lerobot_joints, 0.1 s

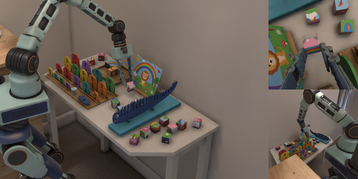R joints -41 51 -34 92 4 47 98, 556 50 94, 4 -40 -92, -99 -11 1, 35. Torso joints 337. Base. Camera -292 -1671 1312, 38 74 -55, 89 -45 1
{"j1.pos": -41.0, "j2.pos": 51.3, "j3.pos": -34.2, "j4.pos": 92.4, "j5.pos": 4.1, "j6.pos": 46.7, "j7.pos": 97.7, "grip.pos": 25, "t1.pos": 337.0, "forward.pos": 0.0, "left.pos": 0.0, "turn_left.pos": 0.0}

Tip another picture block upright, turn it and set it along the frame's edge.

{"j1.pos": -26.3, "j2.pos": 43.4, "j3.pos": -23.4, "j4.pos": 95.3, "j5.pos": 11.1, "j6.pos": 44.7, "j7.pos": 79.8, "grip.pos": 18, "t1.pos": 336.8, "forward.pos": 0.0, "left.pos": 0.0, "turn_left.pos": 0.0}
